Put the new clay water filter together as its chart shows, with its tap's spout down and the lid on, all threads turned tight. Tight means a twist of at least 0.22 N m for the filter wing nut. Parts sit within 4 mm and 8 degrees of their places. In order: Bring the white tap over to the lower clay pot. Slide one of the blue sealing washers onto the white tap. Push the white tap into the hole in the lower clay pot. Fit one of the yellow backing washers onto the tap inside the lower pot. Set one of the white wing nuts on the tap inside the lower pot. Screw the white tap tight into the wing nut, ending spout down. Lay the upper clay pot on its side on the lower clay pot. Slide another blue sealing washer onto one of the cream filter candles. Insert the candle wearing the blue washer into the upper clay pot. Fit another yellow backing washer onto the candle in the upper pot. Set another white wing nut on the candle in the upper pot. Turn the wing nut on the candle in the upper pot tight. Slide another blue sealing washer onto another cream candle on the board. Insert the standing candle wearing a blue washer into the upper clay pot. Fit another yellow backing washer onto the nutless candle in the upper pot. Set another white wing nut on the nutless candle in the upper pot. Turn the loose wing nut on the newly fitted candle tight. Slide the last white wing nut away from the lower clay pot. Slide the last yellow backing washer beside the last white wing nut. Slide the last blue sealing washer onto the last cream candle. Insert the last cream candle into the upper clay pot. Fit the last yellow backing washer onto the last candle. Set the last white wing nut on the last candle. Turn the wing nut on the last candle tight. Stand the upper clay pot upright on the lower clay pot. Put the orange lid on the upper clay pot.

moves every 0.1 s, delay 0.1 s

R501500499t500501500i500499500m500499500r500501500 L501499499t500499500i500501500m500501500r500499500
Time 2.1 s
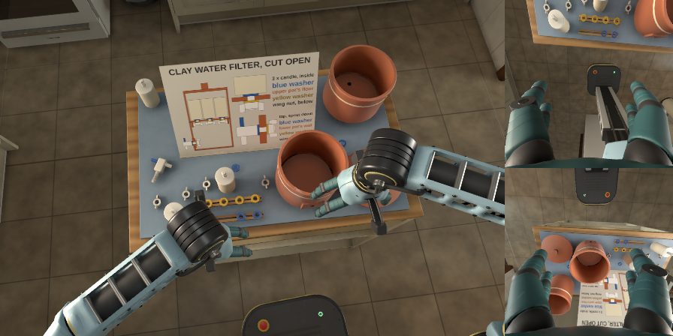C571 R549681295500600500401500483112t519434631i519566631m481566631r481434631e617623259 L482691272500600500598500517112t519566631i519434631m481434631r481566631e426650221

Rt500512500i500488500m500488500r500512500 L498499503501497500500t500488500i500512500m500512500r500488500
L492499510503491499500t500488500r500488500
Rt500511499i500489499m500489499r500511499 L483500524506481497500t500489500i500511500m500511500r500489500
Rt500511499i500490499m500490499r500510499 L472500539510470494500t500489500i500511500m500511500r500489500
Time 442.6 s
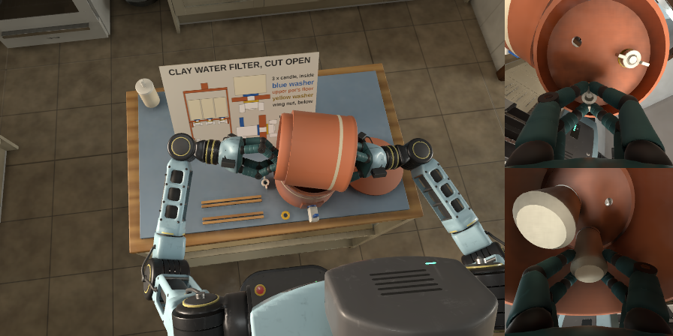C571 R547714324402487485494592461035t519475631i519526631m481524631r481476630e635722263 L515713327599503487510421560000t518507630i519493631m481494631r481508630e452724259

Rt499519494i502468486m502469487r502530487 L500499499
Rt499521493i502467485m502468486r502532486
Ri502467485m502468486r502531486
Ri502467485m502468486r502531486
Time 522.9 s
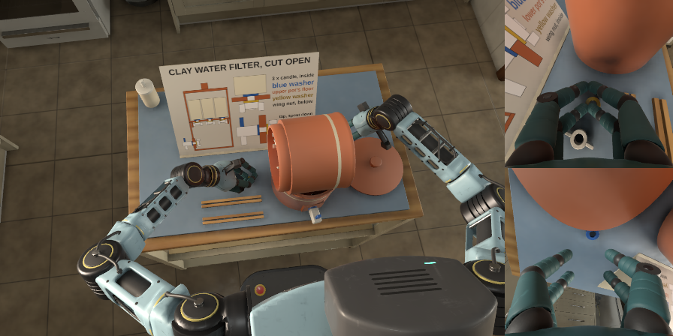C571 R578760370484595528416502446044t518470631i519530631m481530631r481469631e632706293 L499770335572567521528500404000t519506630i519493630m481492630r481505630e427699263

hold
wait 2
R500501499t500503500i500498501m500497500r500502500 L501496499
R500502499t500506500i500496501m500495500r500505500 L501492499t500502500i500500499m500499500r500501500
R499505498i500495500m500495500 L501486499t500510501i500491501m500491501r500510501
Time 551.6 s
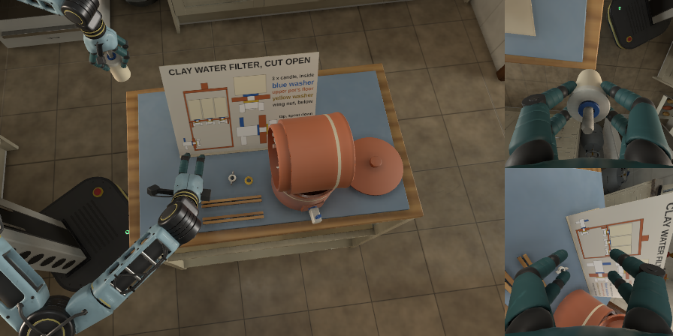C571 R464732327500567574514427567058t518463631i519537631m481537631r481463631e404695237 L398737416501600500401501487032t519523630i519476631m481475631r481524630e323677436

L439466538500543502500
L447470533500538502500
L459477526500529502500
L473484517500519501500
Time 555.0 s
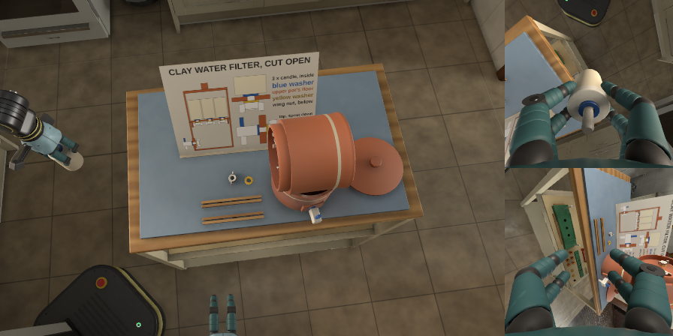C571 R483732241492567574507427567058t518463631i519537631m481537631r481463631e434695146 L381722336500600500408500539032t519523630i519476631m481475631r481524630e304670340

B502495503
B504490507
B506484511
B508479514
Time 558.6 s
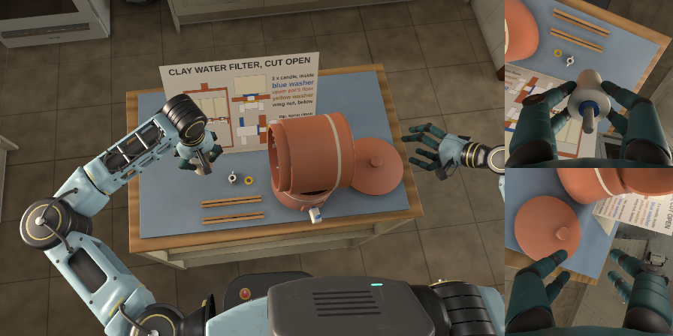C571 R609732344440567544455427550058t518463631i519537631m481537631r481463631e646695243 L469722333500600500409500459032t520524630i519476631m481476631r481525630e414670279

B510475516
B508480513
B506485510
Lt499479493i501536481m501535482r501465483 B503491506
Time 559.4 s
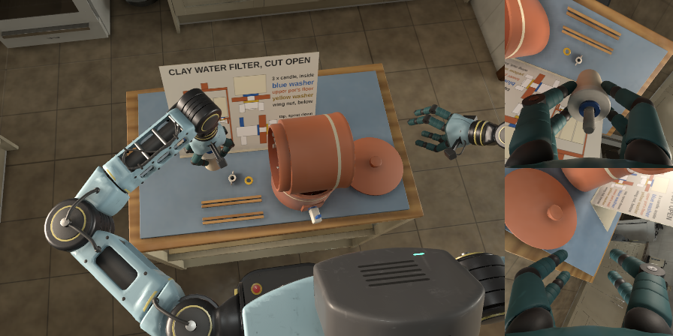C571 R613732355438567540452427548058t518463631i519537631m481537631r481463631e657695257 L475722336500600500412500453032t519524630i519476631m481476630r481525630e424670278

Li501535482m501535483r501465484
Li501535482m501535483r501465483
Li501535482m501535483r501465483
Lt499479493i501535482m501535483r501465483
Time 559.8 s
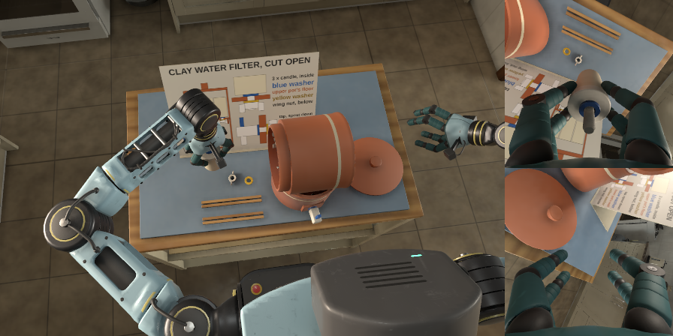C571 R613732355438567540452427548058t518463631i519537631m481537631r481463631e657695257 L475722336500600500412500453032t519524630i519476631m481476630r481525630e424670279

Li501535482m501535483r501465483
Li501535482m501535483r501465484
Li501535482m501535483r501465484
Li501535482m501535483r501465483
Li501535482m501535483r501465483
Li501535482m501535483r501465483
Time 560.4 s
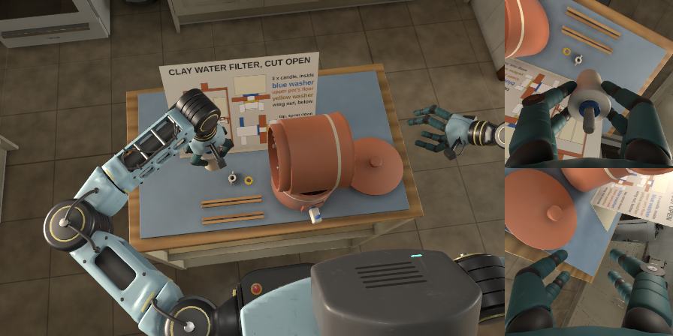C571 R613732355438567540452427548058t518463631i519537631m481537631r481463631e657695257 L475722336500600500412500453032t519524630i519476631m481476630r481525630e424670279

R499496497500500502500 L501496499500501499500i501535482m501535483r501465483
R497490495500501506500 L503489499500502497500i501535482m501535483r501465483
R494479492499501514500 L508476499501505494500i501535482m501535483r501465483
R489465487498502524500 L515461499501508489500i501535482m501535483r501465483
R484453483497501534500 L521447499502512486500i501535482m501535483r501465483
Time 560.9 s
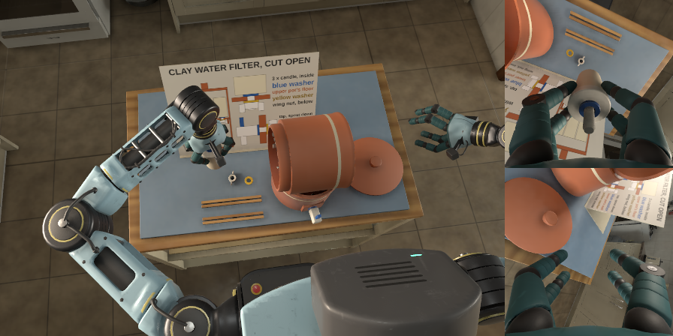C571 R612729354433562540458423549058t518463631i519537631m481537631r481463631e656696255 L477718336504600500410503456032t519524630i519476631m481476630r481525630e424670279

R478445480497499542500 L525437500502514483500i501535482m501535483r501465483
R475441479498497547500 L526431500503515481500i501535482m501535483r501465483
R472440479499494549500e474534495 L527429501504515480500i501535482m501535483r501465483e506483507
R470441479501491548500e472534498 L528429500505515480500i501535482m501535483r501465483
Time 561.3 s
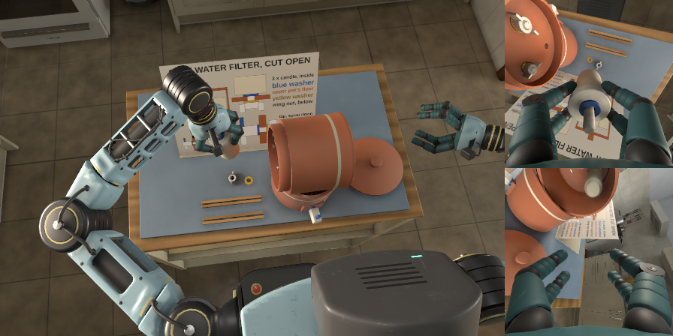C571 R605711348412528539495414551058t518463631i519537631m481537631r481463631e651705251 L485699336522598501407521470032t519524630i519476631m481476630r481525630e424666280

R468444479503489545500e470532502 L528430500506515480500i501535482m502535483r502465483
R470452481504489538500 L532435500507515480500i501535482m502535483r502465483
R476463485504491528500 L538445501507515480500i502535482m502535483r502465483
R483475490503494518500 L548460501508514480500i502535482m502535483r502465483
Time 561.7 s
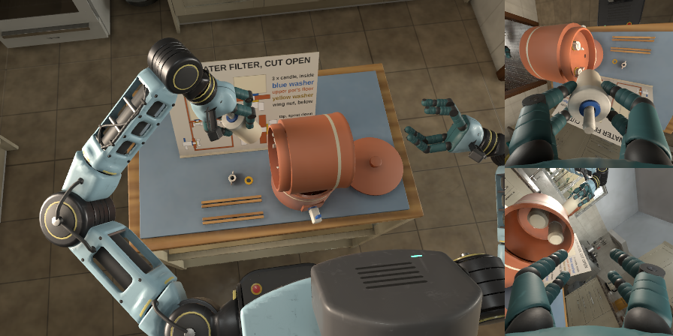C571 R595693342406484529529419551058t518463631i519537631m481537631r481463631e643715251 L495677337543590501410542487032t519524630i519476631m481476630r481525630e427661282

R491486494 L559476501509513480500i502535482m502535483r502465483
R496493497501498505500 L567488501510513480500i502535482m502535483r502465483
L572496502510512480500i502535482m502535483r502465483e524513521
L575499502511512480500i502535482m502535483r502465483e525515521
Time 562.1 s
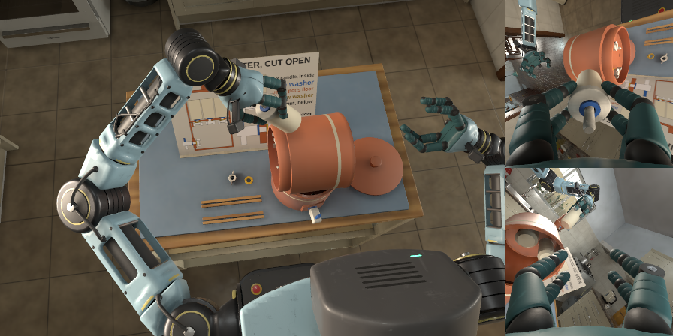C571 R592688340407473525536422551058t518463631i519537631m481537631r481463631e638718251 L514668337561579501421561505032t519524630i519476631m481476630r481525630e432662288

L575502502512511480500i502535482m502535483r502465483e528519520
L575505502513510480500i502535482m502535483r502465483e529521519
L574509501513510480500i502535482m502535483r502465483
L571514501513509480500i502535482m502535483r502465483
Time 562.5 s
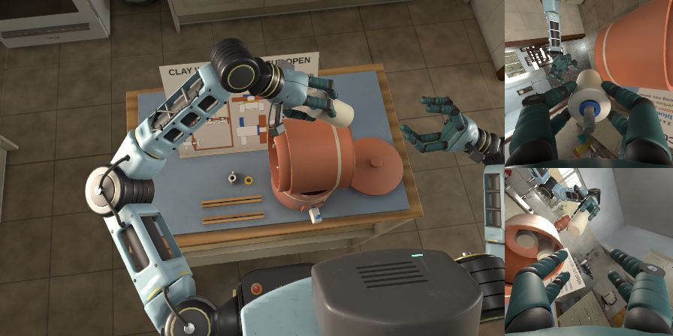C571 R592688340407472524536422551058t518463631i519537631m481537631r481463631e638719252 L539669339576564502437574523032t519524630i519476631m481476630r481525630e441667295

L568518501513508481500i502535482m502535483r502465483
L559519501512506483500i502535482m502535483r502465483
L546516500510504486500i502535482m502535483r502465483
L529511500507503490500i502535482m502535483r502465483
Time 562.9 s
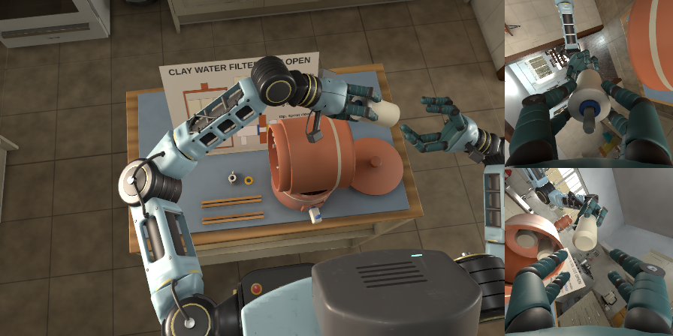C571 R592688340407472524536422551058t518463631i519537631m481537631r481463631e638719252 L561674340588548501455581538032t519524630i519476631m481476630r481525630e452676300

L515506499i502535482m502535483r502465483
Li502535482m502535483r502465483
Li502535482m502535483r502465483
Li502535481m502535483r502465483
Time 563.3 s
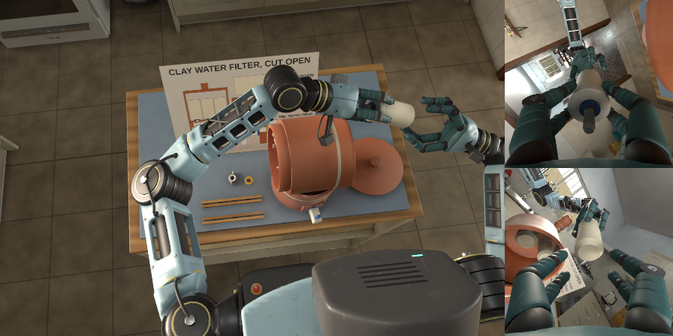C571 R592688340407472524536422551058t518463631i519537631m481537631r481463631e638719252 L566676340591542501461582543032t519524630i519476631m481476630r481525630e456681300

L499499498i502535481m502535483r502465483
Li502535482m502535483r502465483
Li502535482m502535483r502465483
Li502535482m502535483r502465483
L498499498i502535482m502535483r502465483
Li502535482m502535483r502465483
L498499498i502535482m502535483r502465483
Li502535482m502535483r502465483
Li502535482m502535483r502465483
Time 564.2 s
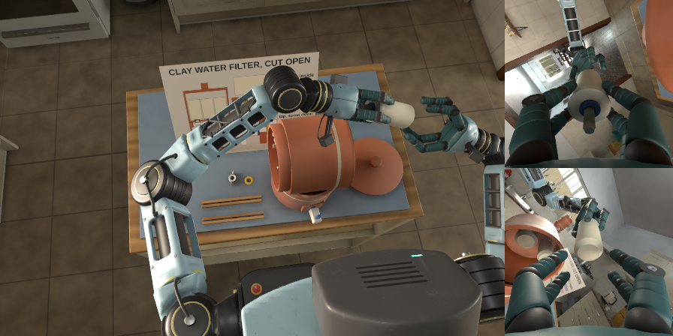C571 R592688340407472524536422551058t518463631i519537631m481537631r481463631e638719252 L566676340591542502461582543032t519524630i519476631m481476630r481525630e456681300

Li502535482m502535483r502465483
Li502535482m502535483r502465483
R497499498 Li502535482m502535483r502465483
R494497498500501500500 Li502535482m502535483r502465483
R489495498 Li502535482m502535483r502465483
R485493498499501499500 Li502535482m502535483r502465483
R481491498 Li502535482m502535483r502465483
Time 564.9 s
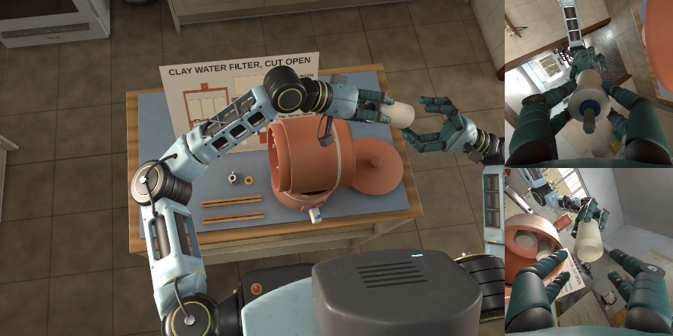C571 R591688340407472525537422550058t518463631i519537631m481537631r481463631e638719252 L566676340591542502461582543032t519524630i519476631m481476630r481525630e456681300

R479490498 Li502535482m502535483r502464483
R480490498 Li502535482m502535483r502464483
R484492498 Li502535482m502535483r502464483
R489494498 Li502535482m502535483r502464483
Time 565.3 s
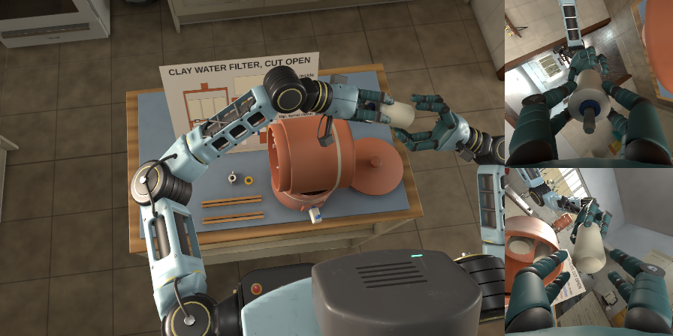C571 R585685340407473526536422551058t518463631i519537631m481537631r481463631e638720252 L566676340591542502461582543032t519524630i519476631m481476630r481525630e456681300

Li502535482m502535483r502464483
Li502535482m502535483r502464483
Li502535482m502534483r502464483
Li502535482m502534483r502464483
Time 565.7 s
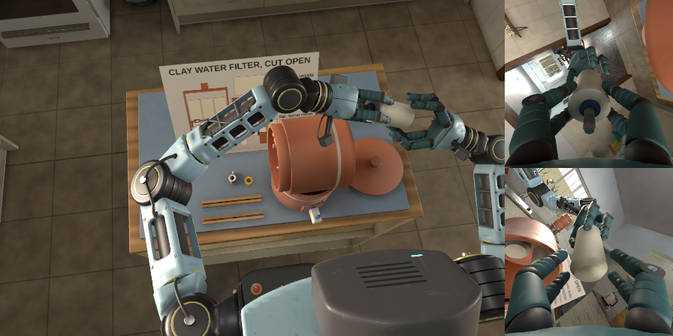C571 R582684340407473526536422551058t518463631i519537631m481537631r481463631e637720252 L566676340591542502461582543032t519524630i519476631m481476630r481525631e456681300

Li502535482m502535483r502464483
Rt500505500i500495500m500495500r500505500 Li502535482m502534483r502464483
Li502535482m502534483r502464483
Rt500505500i500495500m500495500r500505500 Li502535482m502534483r502464483
Rt500505500i500495500m500495500r500505500 Li502535482m502534483r502464483
Rt500505500i500495500m500495500r500505500 Li502535482m502534483r502464483
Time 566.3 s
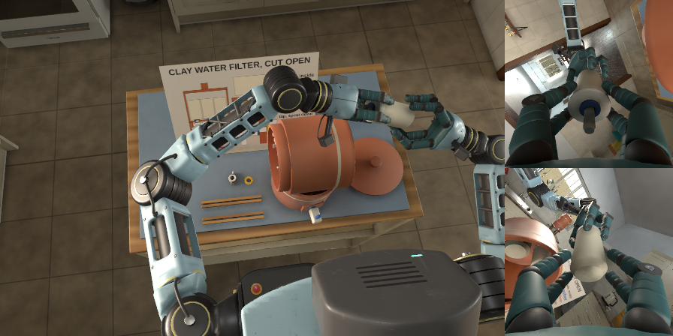C571 R582684340407473526536422551048t518468631i519532631m481532631r481468631e637720252 L566676340591542502461582543032t519524630i519476631m481476630r481525631e456681300

Rt500505500i500495500m500495500r500505500 Li502535481m502534483r502464482
Rt500505500i500495500m500495500r500505500 Li502535481m502534483r502464482
Rt501500500i500499500m500495500r500505500 Li502535481m502534483r502464482
Rm500499500r500505500 Li502535482m502534483r502464482
Rt500504499i500494499m500495499r500505499 Li502535482m502534483r502464482
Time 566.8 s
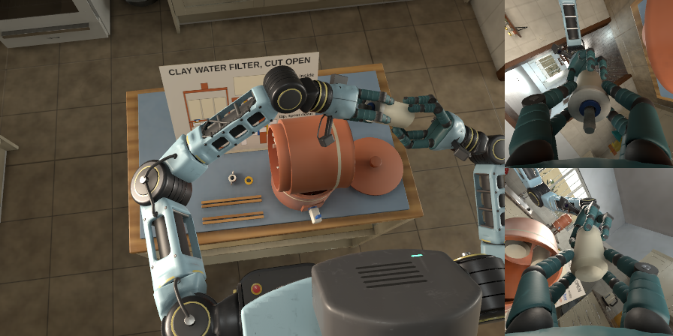C571 R583684340407473526536422551041t519471631i519529631m481527631r481474631e637720252 L566676340591542502461582543032t519524630i519476630m481476630r481525630e456681300

Rt500515496i500480494m500482494r500518494 Li502535482m502534483r502464482
Rt500520494i500471490m500473490r500527490 Li502535482m502534483r502464482
Rr500526490 Li502535482m502534483r502464482
Li502535482m502534483r502464482
Li502535482m502534483r502464482
Li502535482m502534483r502464482
Li502535482m502534483r502464482
Li502535482m502534483r502464482
Lt499483495i502529487m502528488r502470487
Lt500493499i501512497m501511497r501488497
Lt500501500i500499500m500499500r500501500
Lt500503500i500497500m500497500r500503500
Lt500504500i500495500m500495500r500504500
Lt499507500i500491500m500492500r500507500
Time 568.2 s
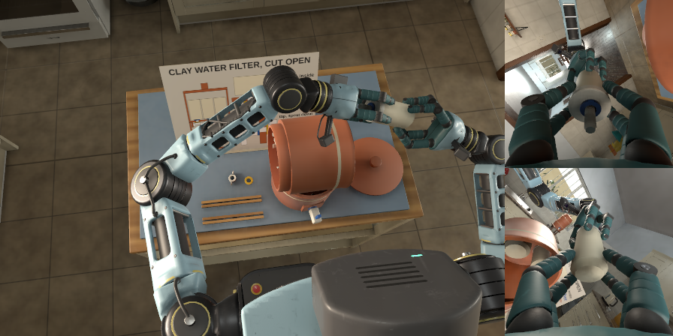C571 R582684340407473526536422551036t519474630i519526631m481525631r481476631e637720252 L566676340591542501461582543037t519527631i519474631m481474631r481528631e456681300

Lt499508500m500493500r500507500
Lt499505500i500495500r500504500
L498499498t500501500r500501500
L493496498
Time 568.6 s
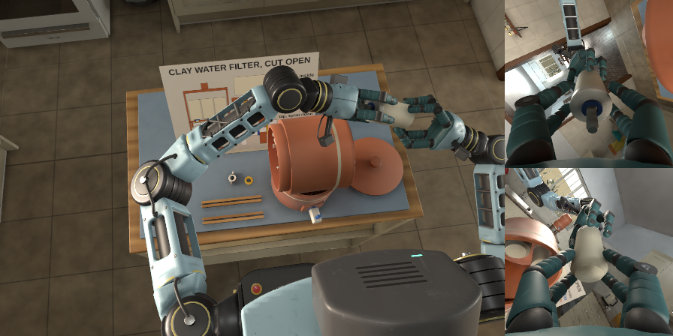C571 R583684340407474526536422551036t519474630i519526631m481525630r481476631e637720252 L566676340591542502461582543052t518535631i519466631m481467631r481534631e456681300

L486493498e490495497
L475488498
L467485498
L466484498
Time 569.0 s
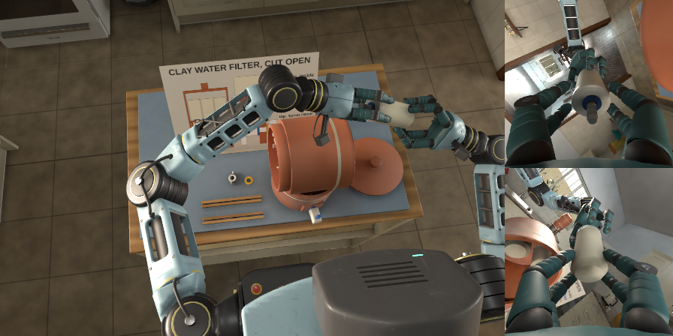C571 R583684340407474526536422551036t519474630i519526631m481525630r481476631e637719252 L563674340591542502461582543052t519534631i519466631m481466631r481534631e454680299

L471486497
L481491498
Rt499517495i501473490m501475491r501525490 L490495498500500500500
Ri501473490m501475491r501525490
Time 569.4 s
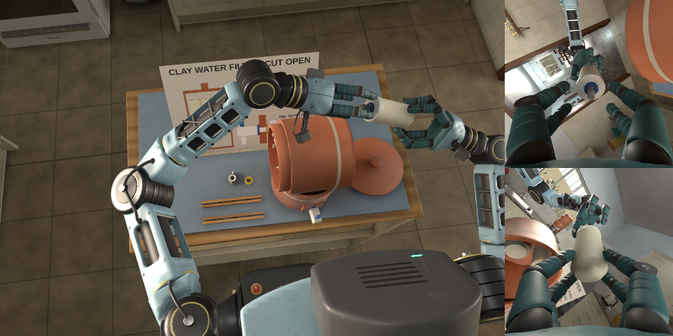C571 R582684340407474526536422551036t519474630i519526631m481525630r481476631e637719252 L553670339591542502461582543052t519534631i519466631m481466631r481534631e448679297

Ri501473490m501475491r501525490
Ri501473490m501475491r501525490
Ri501473490m501475491r501525490
R500502498498498500500i501473490m501475491r501525490 L495499498501500501500t500489500i500511500m500511500r500489500
R503508498494496498500i502473490m502475491r502525490 L487499497503501502500t500488500i500512500m500512500r500488500
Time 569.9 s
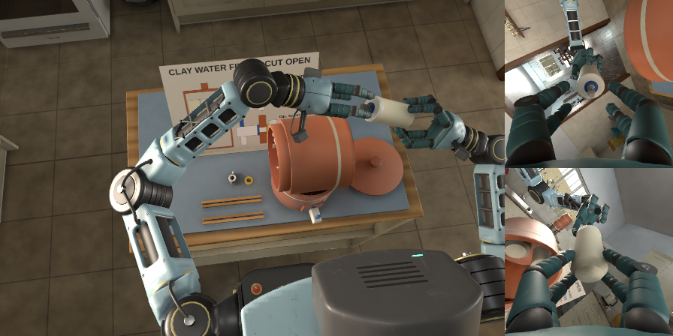C571 R582684340407474526536422551036t519474631i519526631m481525631r481476631e637719252 L553669339591542502461582543052t519534631i519466631m481466631r481534631e447679297

R509519498486492496500i502473490m502475491r502525490e516487504 L473499495505502504500t500498500i500504500m500504500r500496500
R516533497476486492500i502473490m502475491r502525490e525478508 L455499493508504507500t500491497i500515496m500515496r500484496
R522545496467482489500i502473490m502475491r502525490e531470513 L439499491511506510500t500497499i500504499m500503499r500496499
R524553496461480486500t499518494i502472489m502473490r502526489e531465520 L429501490513508512500t500488497i500516495m500515495r500484495
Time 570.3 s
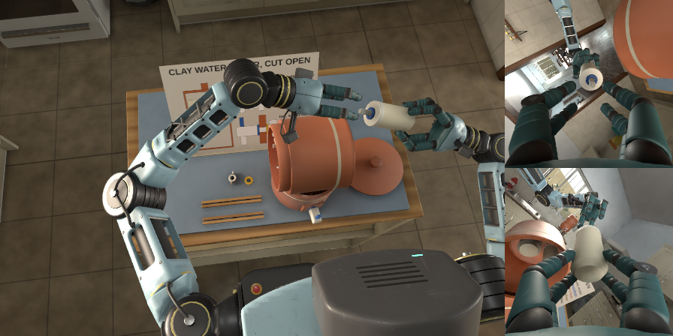C571 R585689340404480521529428563036t519474631i519526631m481525631r481476631e641716253 L546669339589545503459578547032t519525631i519476630m481476630r481524631e443678294

R521558496457481483500t499520493i502468487m502470487r502530487 L423505489513509513500t500500501i500501501m500501501r500498501
R514562496455483480500t499523492i502465484m502467485r502533485 L422509489513509514500t500493499i500511497m500511497r500489497e464492469
R506563496456486477500i502463483m502465484r502534484 L422513489513510514500t500505502i500492503m500493503r500508503
R497561496458488476500t499519494i502470488m502472489r502527489 L423516489513511514500m500492503
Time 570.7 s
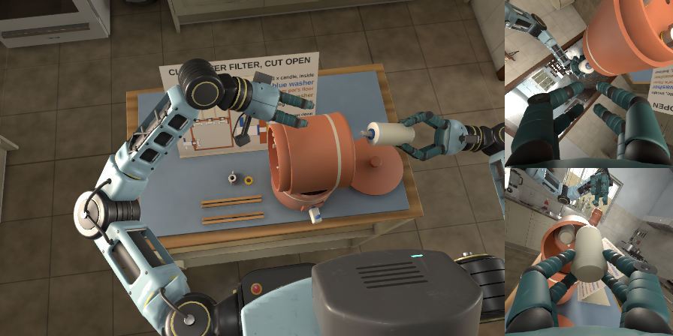C571 R592708339400502504503461592035t519475630i519526631m481524630r481477631e650706260 L523671336583556503454565561015t519518629i519486628m481486628r481513629e431677285

R488553496464491478500t499516495i502474490m502475491r502524491 L430523489512511514500
R478540495472494482500i502474490m502475491r502524490 L444534491512511514500
R468526494482497488500i502473490m502475491r502524490 L461548493511512515500
R460512493491499493500t500518495i502472489m502473490r502526490 L478562496511512515500e492510484
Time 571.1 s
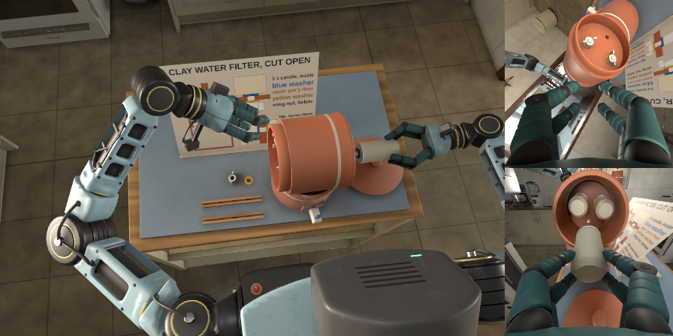C571 R589727337404523486487504599036t519474630i519526631m481525631r481476631e650703269 L500678333574567503453548574027t519522631i519479631m481479631r481521631e422677275

R456504493t500520493i502468486m502470487r502530487 L490571497511513515500
R456499493t499523492i502465484m502467485r502533485 L497576498511512514500
R460497493t499524491i502464482m502465483r502534483 L499578498510513514500
R469496494i502464483m502466484r502534484 L500579498509513514500
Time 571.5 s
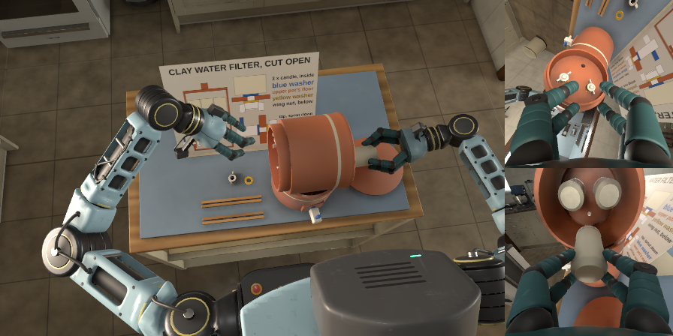C571 R576730335405528483486514598035t519475630i519526631m481524630r481477631e647705271 L495700333563577503458531585028t519522631i519478631m481478631r481521631e420681270

R479497496i502464483m502466484r502534484 L501579498509513514500
Ri502464483m502466484r502534484 L501579498509513514500e508519501
Ri502464483m502466484r502534484 L503579499509513514500e510518504
Ri502464483m502466484r502534484 L506578499508514514500
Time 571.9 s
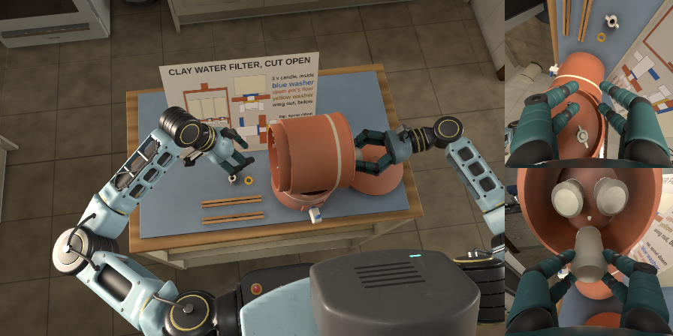C571 R568730334405528483486513598035t519475630i519526631m481524630r481477630e646707272 L494725333552586502467517593028t519522631i519478631m481478631r481521631e421687270

Ri502464483m502466484r502534484 L511575500508514514500
Ri502464483m502466484r502534484 L517571501507514513500
Ri502464483m502466484r502534484 L520561501506512512500
Ri502464483m502466484r502534484 L519547501505509509500
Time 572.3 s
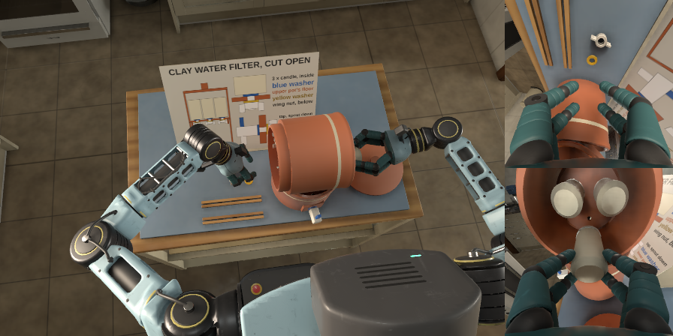C571 R568730334405528483487513598035t519475630i519526631m481524630r481477630e646707272 L497750333539592502481505598028t519522631i519478631m481478631r481522631e427694273

Ri502464483m502466484r502534484 L513531500504506507500
Ri502464483m502466484r502534484 L507516500
Rt499523492i502464483m502466484r502534484
Ri502464483m502466484r502534484
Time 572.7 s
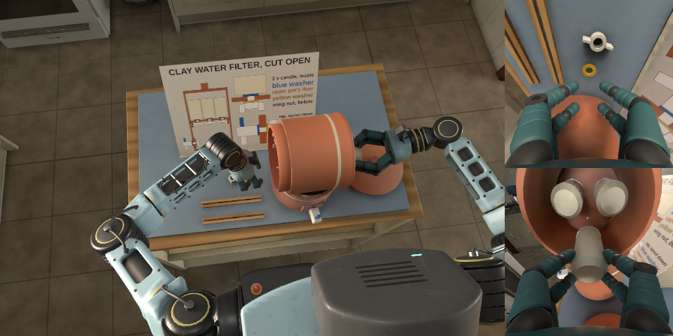C571 R568730334405528483487513598035t519475630i519526631m481524630r481477630e646707272 L502763333531595503490500599028t519522631i519478631m481478631r481521631e433699276

Ri502464483m502466484r502534484
Ri502464483m502466484r502534484
Ri502464483m502466484r502534484
Ri502464483m502466484r502534484
Ri502464483m502466484r502534484 L500499499
Ri502464483m502466484r502534484 L501500499
Ri502464483m502466484r502534484
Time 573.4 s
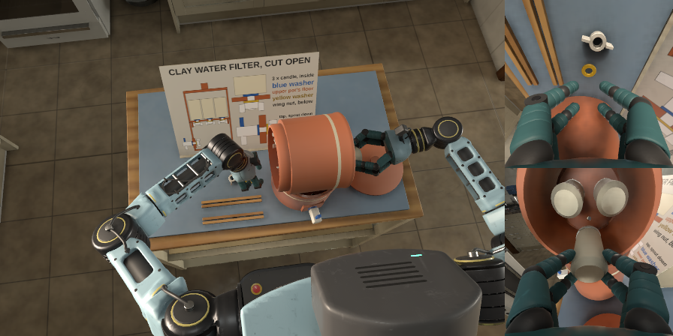C571 R568730334405528483487513598035t519475630i519526631m481524630r481477630e646707272 L502763334531595504490499599028t519522631i519478631m481478631r481521631e433699276

Ri502464483m502466484r502534484
Ri502464483m502466484r502534484
Ri502464483m502466484r502534484 L499499499
Ri502464483m502466484r502534484
R499499498i502464483m502466484r502534484 L499500499
R497499498500500501500i502464483m502466484r502534484 L500503499
R495499498501501502500i502464483m502466484r502534484 L500508499
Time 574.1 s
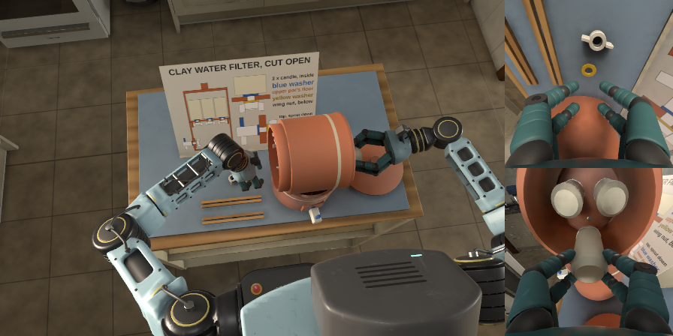C571 R568730334405528483487513598035t519475630i519526631m481524630r481477630e646707271 L502764334531595504490499599028t519522631i519478631m481478631r481521631e433699277

R490498498502501503500i502464483m502466484r502534484 L500515499
R486498498502501504500i502464483m502466484r502534484 L500521499
R481498497502501503500i502464483m502466484r502534484 L500521499500500499500
R478498497i502464483m502466484r502534484 L499518499
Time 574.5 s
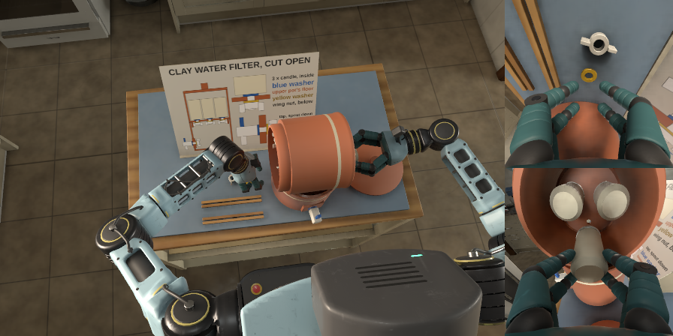C571 R564729334404525485487511599035t519475630i519526631m481524630r481477630e645708271 L502769334531595503490500599028t519522631i519478631m481478631r481521631e434701276

R475498496i502464483m502466484r502534484 L499511499
R474497495i502464483m503466484r503534484 L499506499500500500500
R478497495i503464483m503466484r503534484
R483498496t499521493i503466485m503468486r503532486e496502505
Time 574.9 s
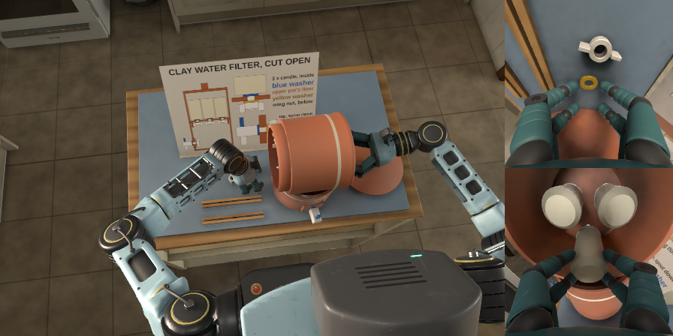C571 R557729333404524485488510599035t519475630i519526631m481524630r481477630e642711272 L502772334531595503490500599028t519522631i519478631m481478631r481521631e435702276

R490499498i503467485m503469486r503531486
Ri503467485m503469486r503531486
R498499499t499516496i503473490m503475491r503524491
Ri503473490m503475491r503524491
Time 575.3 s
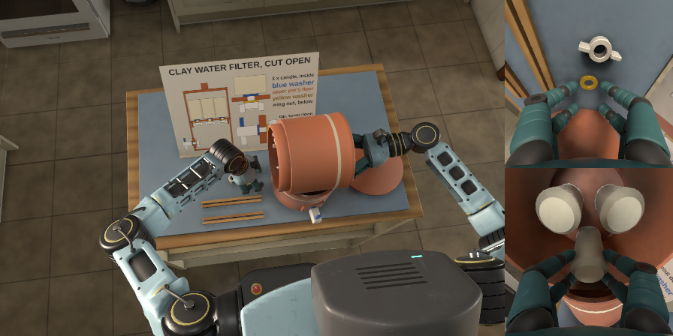C571 R553729333404524486488510599035t519475630i519526631m481524630r481477630e641711273 L502772334531595503490500599028t519522631i519478631m481478631r481521631e436702276

Ri503473490m503475491r503524491
Ri503473489m503475490r503525490 Lt500500501
R498499499i503473490m503475491r503525490
R496499499i503473490m503475491r503525490
R494499498i503473490m503475491r503525490
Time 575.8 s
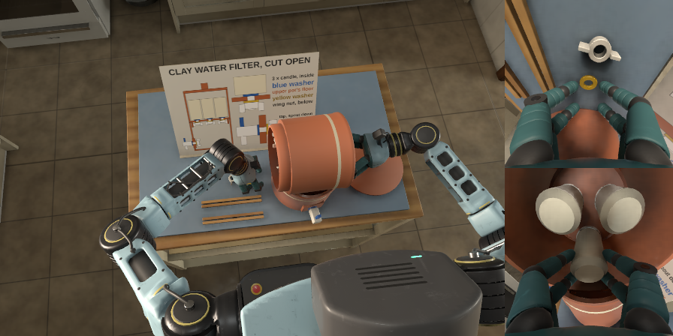C571 R553729333404524486488510599036t519474631i519526631m481524630r481476631e641711273 L502772334531595503490500599027t519521631i519478631m481478631r481521631e436702276

R493499498i503473490m503475491r503525491
R492499498i503473490m503475491r503525491 Lt500501500
R492499498i503473490m503475491r503525490 Lt500502500
R492499498i503473490m503475491r503525490
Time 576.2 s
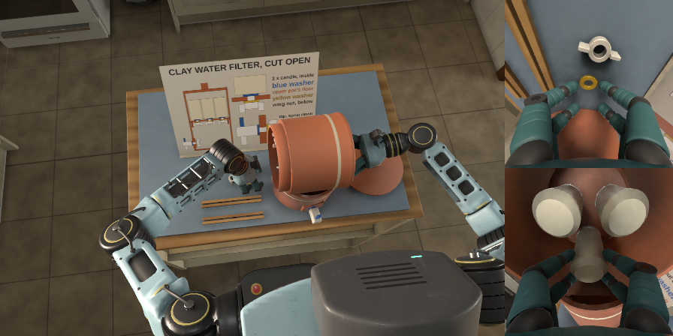C571 R551729332404524486488510599036t519474631i519526631m481524630r481476631e641712273 L502772334531595503490500599027t518521631i519478631m481478631r481521631e435702276

R492499498i503473490m503475491r503525490 Li500500501
R492499498i503473490m503475491r503525490
R492498498i503473490m503475491r503525490
R492498498i503473490m503475491r503525490
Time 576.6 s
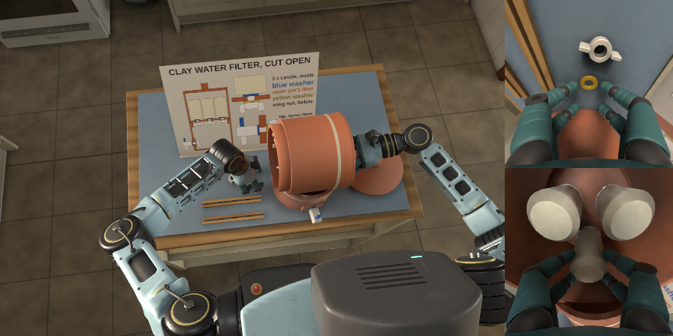C571 R548729332404524486488510599036t519474631i519526631m481524630r481476631e640712274 L502772334531595503490500599027t518522631i519479631m481478631r481521631e436702276

R492499498i503473490m503475491r503525490
R492499498i503473490m503475491r503525490 Li500499501
R493499499i503473490m503475491r503525490
R494499499i503473490m503475491r503525490
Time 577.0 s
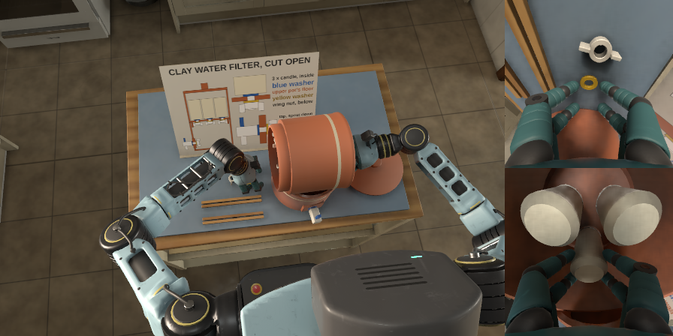C571 R546728332404524486488510599036t519474631i519526631m481524630r481476631e639713274 L502772334531595503490500599028t518522631i519479631m481478631r481521631e436702276

R495499499i503473490m503475491r503525490 Li500498500
R495499498i503473490m503475491r503525490
R495499498t499519494i503471488m503473489r503528488
Rt499521493i503467486m503469487r503531486
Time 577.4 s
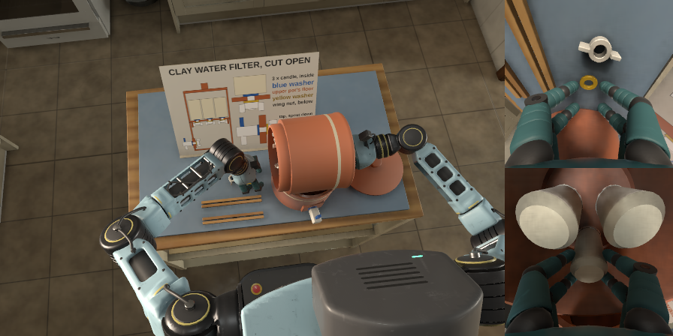C571 R545728332404524486488510599036t518474631i519526631m481524630r481476631e638713275 L502772334531595503490500599028t519522631i519478631m481478631r481521631e436702276

R499499499t499524491i503464482m503466483r503534483 L499500499t500501501
Ri503464482m503466483r503534483
Ri503464482m503466483r503534483
Ri503464483m503466484r503534484 L499500499
